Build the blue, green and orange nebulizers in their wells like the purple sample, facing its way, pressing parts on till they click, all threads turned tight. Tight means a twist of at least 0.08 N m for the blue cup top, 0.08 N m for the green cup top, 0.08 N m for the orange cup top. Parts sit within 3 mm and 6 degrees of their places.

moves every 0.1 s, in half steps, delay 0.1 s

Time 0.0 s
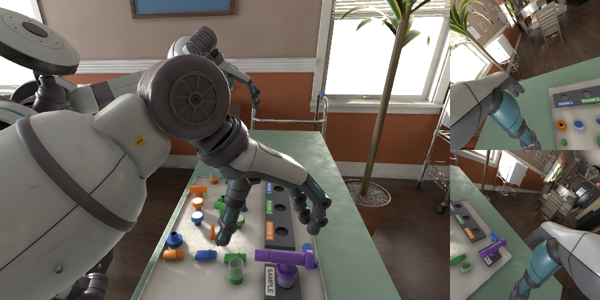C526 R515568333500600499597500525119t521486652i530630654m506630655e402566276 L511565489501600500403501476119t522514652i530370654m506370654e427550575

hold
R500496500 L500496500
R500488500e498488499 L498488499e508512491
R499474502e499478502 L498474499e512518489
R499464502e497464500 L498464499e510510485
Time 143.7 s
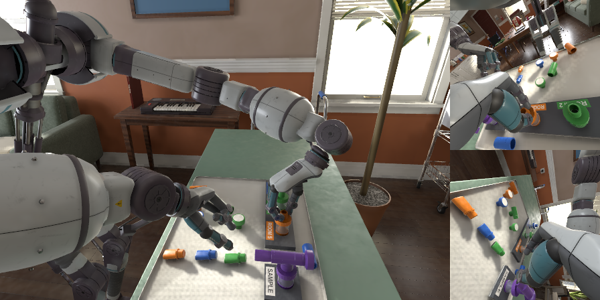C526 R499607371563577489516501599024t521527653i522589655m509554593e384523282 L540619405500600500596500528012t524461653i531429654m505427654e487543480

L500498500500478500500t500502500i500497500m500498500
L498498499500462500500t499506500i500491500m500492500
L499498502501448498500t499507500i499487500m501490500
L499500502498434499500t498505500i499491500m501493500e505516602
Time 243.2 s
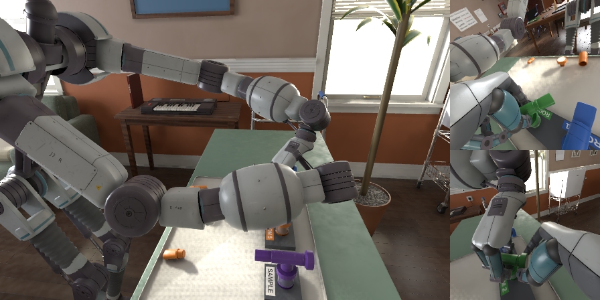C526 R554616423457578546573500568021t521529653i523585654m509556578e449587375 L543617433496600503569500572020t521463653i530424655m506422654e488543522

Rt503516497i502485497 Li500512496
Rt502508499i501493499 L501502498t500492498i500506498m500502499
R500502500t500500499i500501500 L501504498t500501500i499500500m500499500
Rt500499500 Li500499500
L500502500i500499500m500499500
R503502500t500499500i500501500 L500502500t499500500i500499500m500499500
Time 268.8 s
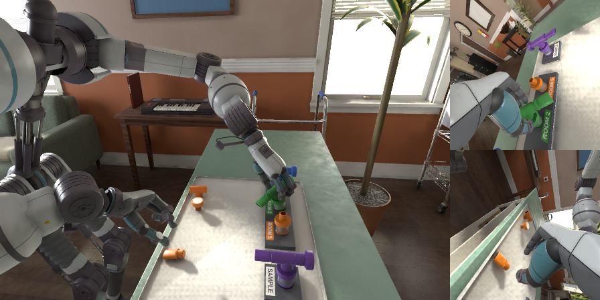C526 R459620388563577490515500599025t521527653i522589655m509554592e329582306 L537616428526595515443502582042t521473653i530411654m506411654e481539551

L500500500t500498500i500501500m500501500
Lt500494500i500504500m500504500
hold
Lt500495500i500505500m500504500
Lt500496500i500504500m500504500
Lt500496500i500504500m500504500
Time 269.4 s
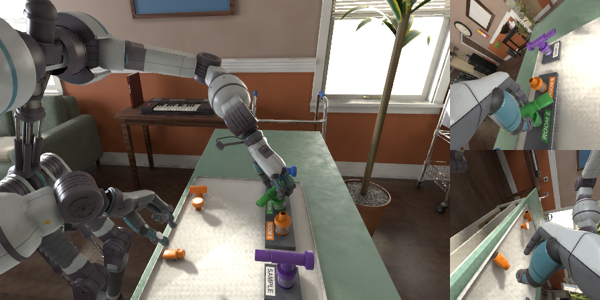C526 R459620388563577490515500599025t521527653i522589655m509554592e329582306 L537616428526595515443502582032t521467653i530415654m506415654e481539551

Lt500496500i500505500m500504500
Lt500496500i500505500m500504500
Lt500501500i500505500m500504500
Lt500499500i500501500m500499500
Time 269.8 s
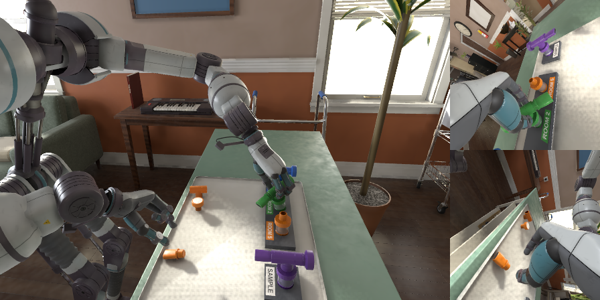C526 R459620388563577490515500599025t521527653i522589655m509554592e329582306 L537616428526595515443502582023t522464654i530420655m506420654e481539551

Lt501488497i500506498m500502499
Lt502476493i500511496m500505498
Lt503471490i500517494m500509497
hold
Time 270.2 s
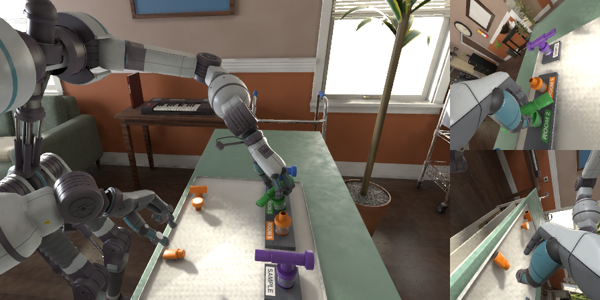C526 R459620388563577490515500599025t521527653i522589655m509554592e329582306 L537616428526595515443502582021t522462653i530422654m506420654e481539551

Li499518494m501510497
hold
hold
L500496500
L500492500
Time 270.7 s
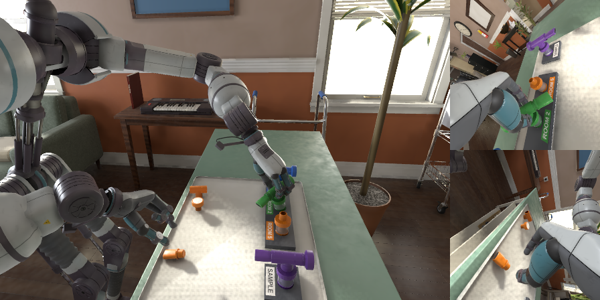C526 R459620388563577490515500599025t521527653i522589655m509554592e329582306 L537616428526595516443502582019t522461653i529422654m506421654e481539551

L502488501499506502500
L503486503497512503500
L508486506495522509500
L509490508494530513500e502460517
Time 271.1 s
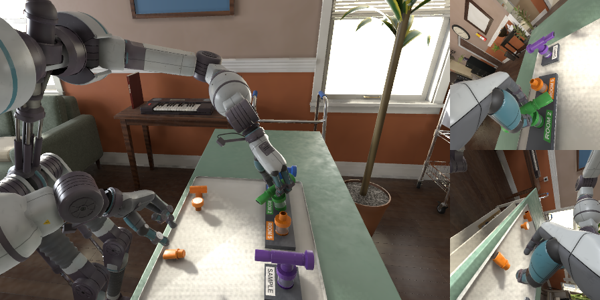C526 R459620388563577490515500599025t521527653i522589655m509554592e329582306 L538614428526596513448502586019t522461653i529422654m506421654e481537552

L512492510493536515500e504454511
L512496510495540516500
L515496510495540516500
L516498508496540517500
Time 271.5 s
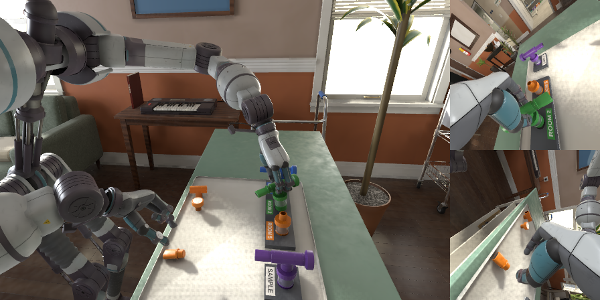C526 R459619388564577490515500599025t521527653i522589655m509554592e329582306 L540613430518598504472501596019t522461653i529422654m506421654e481529554

L516498508498540519500
L515498507499540520500
L512498504500538518500
L510498503500534516500
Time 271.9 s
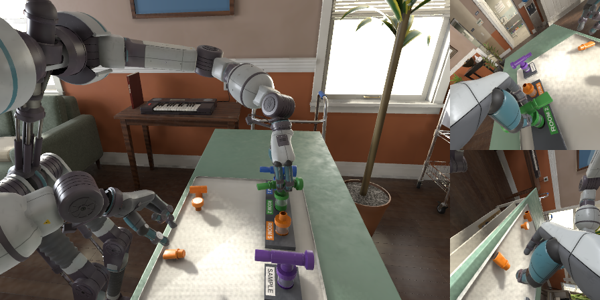C526 R459620388563577490515501599025t521527653i522589655m509554592e329582306 L542612431506600499500501600019t522461653i529422654m507421654e483532551

L506498502500524510500
L504498501501514506500
hold
L500500500502502501500
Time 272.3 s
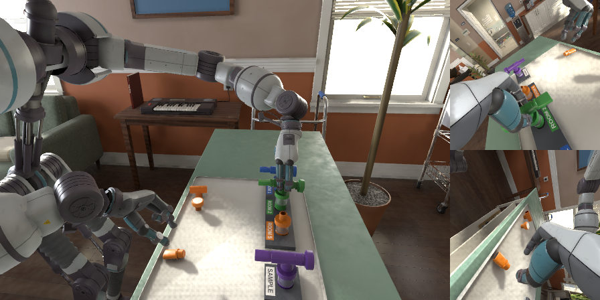C526 R459620388563577490515500599025t521527653i522589655m509554592e329582306 L544612432500600499516501599019t522461653i529422654m507421654e484536545

hold
hold
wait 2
L499500502498498499500
L499500504
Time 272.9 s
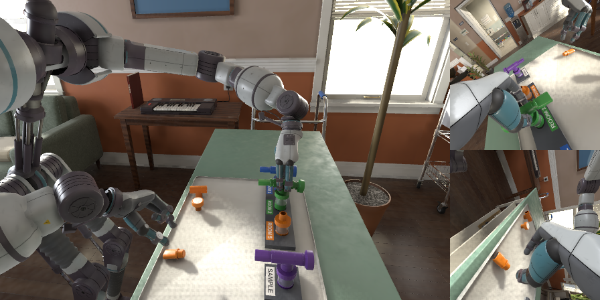C526 R459620388563577490515500599025t521527653i522589655m509554592e329582306 L544612432500600499516501599019t522461653i529422654m507421654e484536544

L499504504498498499500
L500506500
L500508497497500500500
L501508498
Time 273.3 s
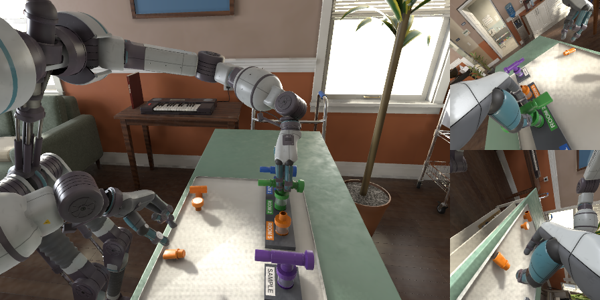C526 R459620388563577490515500599025t521527653i522589655m509554592e329582306 L543613432500600498515502599019t522461653i529422654m507421654e484537545

L500510500500500500500
L500508500e503496497
L500508500
L500508500
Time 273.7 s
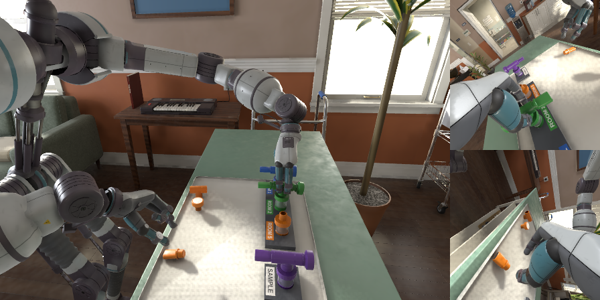C526 R459620388563577490515500599025t521527653i522589655m509554592e329582306 L544615432500600498515502599019t522461653i529422654m507421654e484538545

L500510500
L500508500
L500506500m500510496
hold
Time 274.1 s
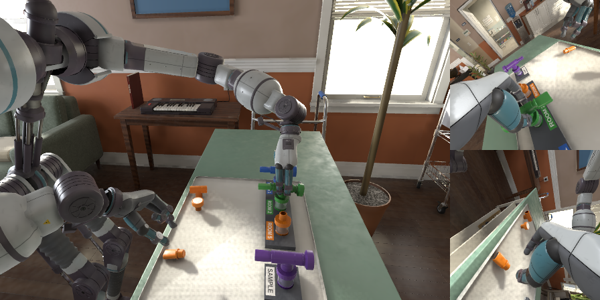C526 R459620388563577490515500599025t521527653i522589655m509554592e329582306 L544616432500600498515502599019t522461653i529422654m507421654e484538545

L500500500
hold
hold
hold
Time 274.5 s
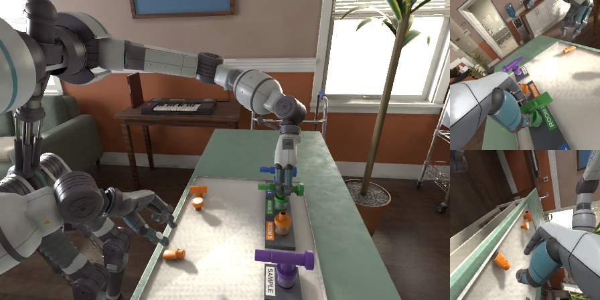C526 R459620388563577490515500599025t521527653i522589655m509554592e329582306 L544616432500600498515502599019t522461653i529422654m506421654e484538545

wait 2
Lt501485496i500510497m500505498
L503500500t500499500i500501500m500501500
Lt500501500i500499500m500499500
hold
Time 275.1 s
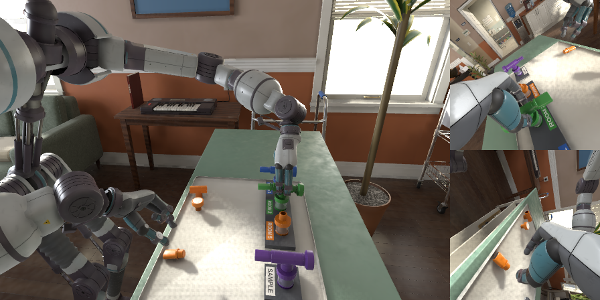C526 R459620388563577490515500599025t521527653i522589655m509554592e329582306 L544616432500600498515502599021t522462653i529422654m506421655e484538545

Lt500500499i500499500m500499500
Li500499500m500499500
L502494501500496500500t500504500i500496500m500495500
L500484500498488499500t500509500i500491499m500491499
L500466500498476499500t500512501i500489500m500490500
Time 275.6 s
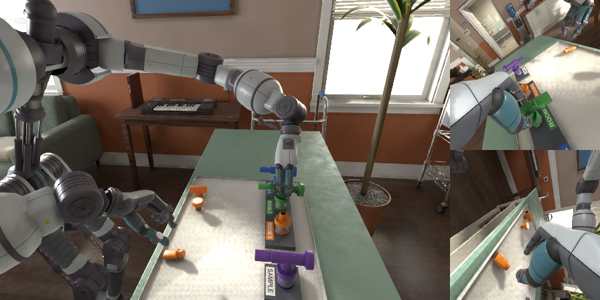C526 R459620388563577490515500599025t521527653i522589655m509554592e329582306 L544616432500600498514502599026t522464653i529419655m506418655e484538545

L497456500500464500500t500512500i500489500m500490500
L499460502500452500500t500511500i501490500m500490500e494448536
L498472499497444500500t500511500i501489500m500489500e495444532
L498484499497444500500t500511500i500489500m500489500
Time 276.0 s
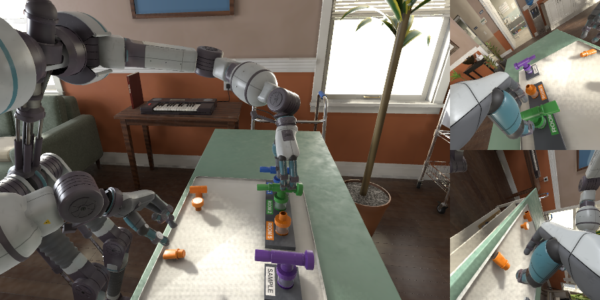C526 R459619388564577490515500599025t521527653i522589655m509554592e329582306 L544608432501600498490502599053t521478653i529405654m506405654e483531551

L496492499497446500500t500511500i500489500m500489500
L497498500500446500500t500511500i500489500m500489500e492502519
L497496500500446500500t500511500i500489500m500489500e487546516
L497498500500442500500t500511500i500489500m500489500
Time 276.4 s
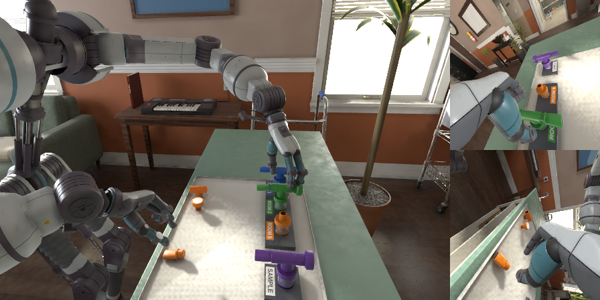C526 R459620388564577490515500599025t521527653i522589655m509554592e329582306 L543606432502600497452503588081t521492653i530391654m506391654e481523556

L502492501498438499500t500511500i500490500m500489500
L500494500498438499500t500511500i500493501m500490500
L498496499501438498500i500494500
L498496499501440498500
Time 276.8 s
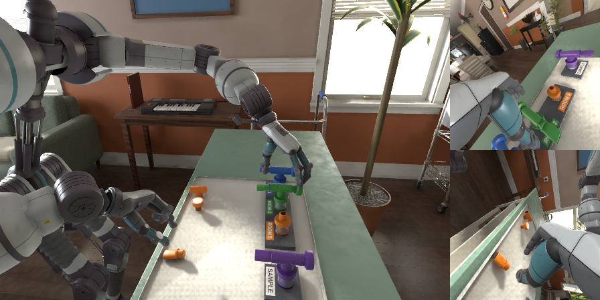C526 R459620388563577490515500599025t521527653i522589655m509554592e329582306 L543605432502600497420504560109t521507653i530377655m506377655e480531557

L497498497501446498500e512518466
L498498499503456500500
L497498500502470501500
L499500502502484501500
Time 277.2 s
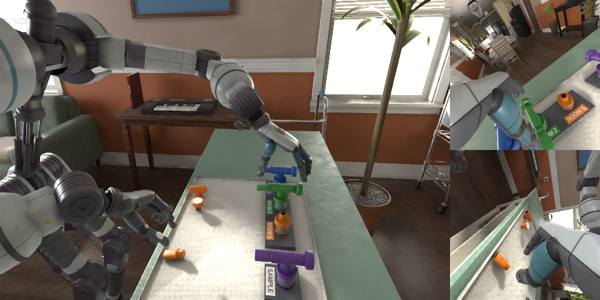C526 R459620388563577490515500599025t521527653i522589655m509554592e329582306 L543604432504600498403504525116t521510653i530374655m506374655e482535551

hold
L500502500
hold
hold
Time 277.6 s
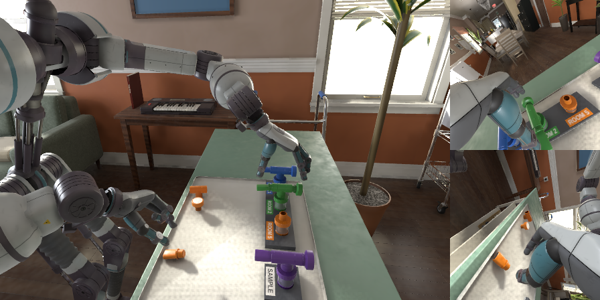C526 R459620388563577490515500599025t521527653i522589655m509554592e329582306 L543604432504600498402504518116t521510653i530374655m506374655e482536550

hold
Lt500501500i500499500m500499500
L500498500t500504499i500496499m500495500
Lt500507497i500493497m500492498
L500500500t500510495i500491495m500490496
